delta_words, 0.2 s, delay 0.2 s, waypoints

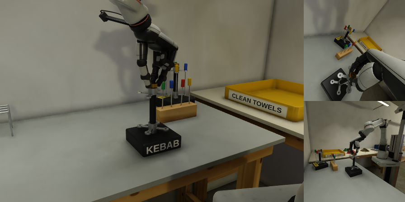R 2 184 822, -1 100 1, 64 0 77, 19, tips 19 46 176, 34 84 178, 9 88 178, -15 61 80, -31 59 72. Camera 417, 0 30 96, 100 -1 0

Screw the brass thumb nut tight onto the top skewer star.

R right 1 near 1 tipaway 0 close 14t503521493i498489497m499486494r500500500l501499500
